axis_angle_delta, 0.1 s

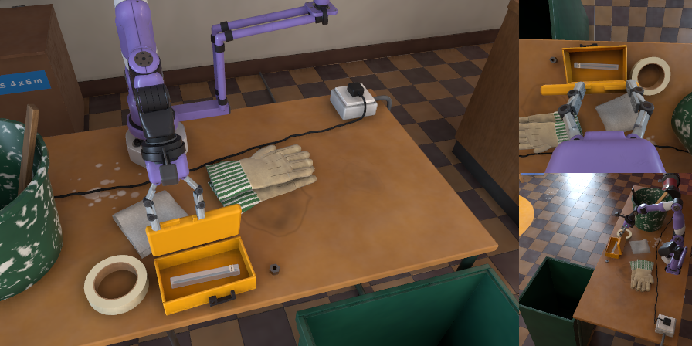R 373 18 152, 40 3 -91, 8 -100 0, 64. Camera 866 20 724, -69 20 -70, 26 96 1

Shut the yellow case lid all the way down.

position: 3.1 0.2 -1.1; rotation: -0.05 1.00 0.00 4.7; gripper: 6.0
